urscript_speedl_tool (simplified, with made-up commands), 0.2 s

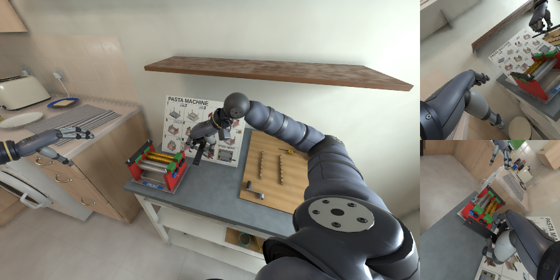R -34 368 393, -2 100 8, -98 -3 20, 9, tips 18 30 106, 18 63 108, 6 45 65, -10 42 57, -22 42 52. L -476 351 382, 34 82 45, -50 57 -65, 96, tips 15 12 123, 21 -106 124, 4 -106 125, -13 -107 122, -28 -104 102. Base. Head -33 39. Camera 545, 0 63 78, 100 0 0

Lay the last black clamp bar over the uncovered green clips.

right: speedl(in_tool([0.059, 0.252, 0.069, 0.07, 0.13, 0.20]), a=5)
right: rq_move(255)
right: set_thumb([0.000, 0.000, 0.000])
right: set_index([0.000, 0.000, 0.000])
right: set_middle([0.000, 0.000, 0.000])
right: set_ring([0.000, 0.000, 0.000])
right: set_little([0.000, 0.000, 0.000])
left: speedl(in_tool([0.000, 0.000, 0.000, 0.00, 0.00, 0.00]), a=5)
left: rq_move(0)
left: set_thumb([0.000, 0.000, 0.000])
left: set_index([0.000, 0.000, 0.000])
left: set_middle([0.000, 0.000, 0.000])
left: set_ring([0.000, 0.000, 0.000])
left: set_little([0.000, 0.000, 0.000])
set_base([0.000, 0.000, 0.00])
set_head([0.00, 0.00])
